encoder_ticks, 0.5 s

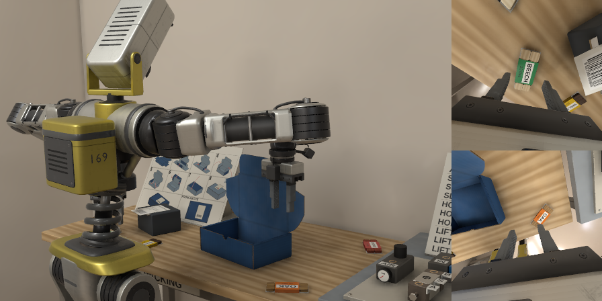R joints 102 61 -108 119 92 -81 59, 381 -246 203, 0 0 -100, -4 -100 0, 44. L joints 93 95 -128 118 71 -60 64, 263 421 57, 0 0 -100, 58 -81 0, 66. Torso joints 476. Base. Camera -778 -1269 617, 67 72 -17, 73 -69 -2
3209,2742,820,3401,3090,1129,2723,44,3107,3133,589,3395,2859,1367,2772,66,476,0,0,2048

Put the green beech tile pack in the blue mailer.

3209,2743,820,3402,3090,1129,2723,44,3044,3057,540,3334,2828,1486,2819,66,476,0,0,2048
